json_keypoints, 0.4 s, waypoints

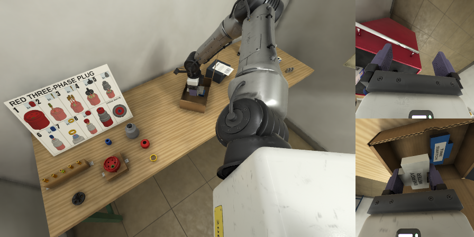R 131 -692 106, -11 2 -99, -18 -98 0, 57. L 398 355 260, 11 -10 -99, -55 -84 2, 94. Base. Head -85 57. Camera 166 -70 767, 5 -54 -84, -100 -9 0
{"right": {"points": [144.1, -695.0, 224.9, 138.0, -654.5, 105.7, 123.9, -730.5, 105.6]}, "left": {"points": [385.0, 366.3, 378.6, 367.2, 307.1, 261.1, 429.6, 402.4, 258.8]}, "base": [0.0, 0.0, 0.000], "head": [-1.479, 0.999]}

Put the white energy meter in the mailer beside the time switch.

{"right": {"points": [144.0, -692.6, 170.3, 137.4, -656.8, 51.1, 124.4, -723.3, 51.1]}, "left": {"points": [385.2, 366.6, 378.7, 367.3, 307.4, 261.1, 429.8, 402.7, 258.9]}}
